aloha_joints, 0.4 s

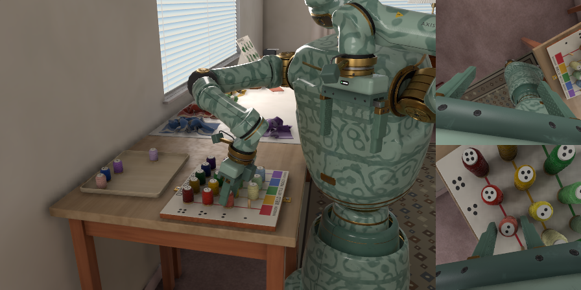R joints 104 8 -100 97 -140 117 -68, 493 -30 45, 14 -26 -95, -88 -48 0, 42. L joints 149 62 -104 123 164 -125 105, 406 271 276, 0 0 -100, 0 -100 0, 110. Torso joints 187. Base. Camera 968 746 524, -47 -81 -35, -86 51 -3
[2.595, 1.084, -1.808, 2.145, 2.856, -2.175, 1.829, 1.00, 1.824, 0.145, -1.751, 1.699, -2.449, 2.038, -1.190, 0.38, 0.187, 0.000, 0.000, 0.000]

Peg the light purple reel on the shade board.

[2.596, 1.081, -1.808, 2.143, 2.858, -2.175, 1.831, 1.00, 1.927, 0.270, -1.715, 1.768, -2.395, 2.085, -1.293, 0.38, 0.187, 0.000, 0.000, 0.000]
